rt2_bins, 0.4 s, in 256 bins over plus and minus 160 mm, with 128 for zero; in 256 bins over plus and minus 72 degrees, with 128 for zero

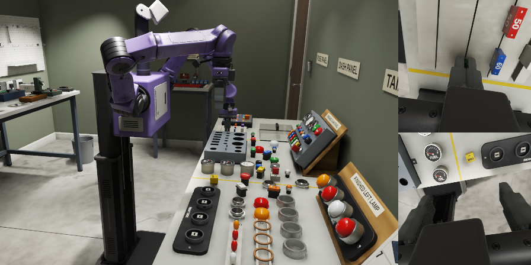R 430 -311 304, 0 0 -100, 0 -100 0, 94. L 415 283 33, 0 0 -100, 100 0 0, 4. Base. Camera 535 -1384 520, -16 94 -29, 99 17 1

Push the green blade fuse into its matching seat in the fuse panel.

0 128 128 128 128 128 128 0 129 149 154 128 128 128 255 128 128 128
